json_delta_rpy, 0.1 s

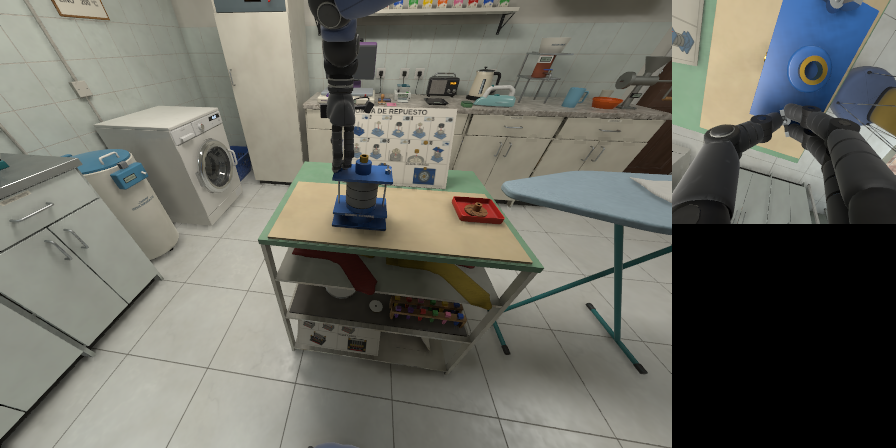R 747 62 197, 1 0 -100, -96 -28 -1, 3, tips 0 -13 176, 15 9 176, -15 16 179. Base. Camera 141 7 464, 77 8 -63, 11 -99 0

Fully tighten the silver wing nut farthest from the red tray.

{"arm": {"rotation": {"roll": 0.1, "pitch": 0.1, "yaw": -10.7}, "grip": 0.00, "middle": {"middle_x": 0.0, "middle_y": -1.1, "middle_z": -1.1}}}
